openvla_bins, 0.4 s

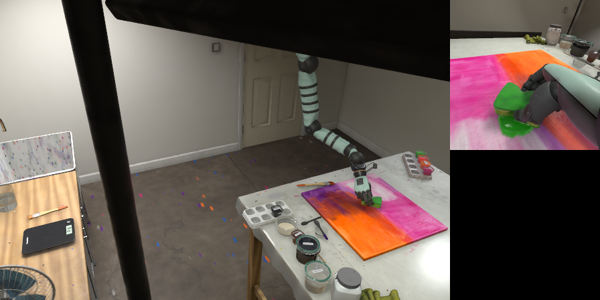R 766 269 1866, 43 87 22, -40 41 -82, 35, tips 15 16 125, 22 66 126, 5 66 126, -11 41 62, -27 38 55. Base. Camera 2085, 0 -86 -51

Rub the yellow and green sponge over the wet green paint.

128 123 125 128 128 128 49 128 130 127 128 127 128 128 127 128 128 129 126 128 128 127 128 128 128
